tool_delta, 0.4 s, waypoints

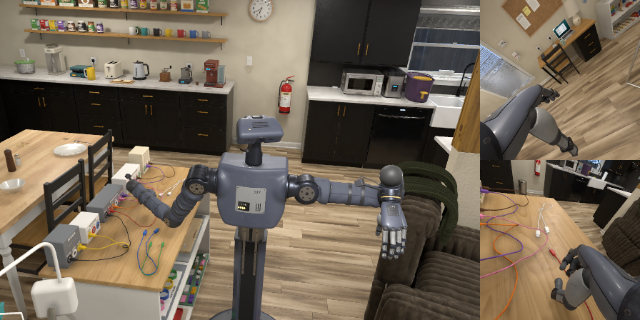R -496 1124 1820, -22 94 27, 77 0 64, 8, tips 18 31 106, 18 64 108, 6 44 74, -10 40 66, -22 39 59. L 488 726 971, 0 100 0, 11 0 99, 96, tips 15 12 123, 21 -106 124, 4 -106 125, -13 -107 122, -28 -104 102. Base. Camera 1198, 2 42 91, 100 -4 0

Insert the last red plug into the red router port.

R497569517487502532500t500499500i500500500m500500500r500500500l500500500 L500500500 B500500500
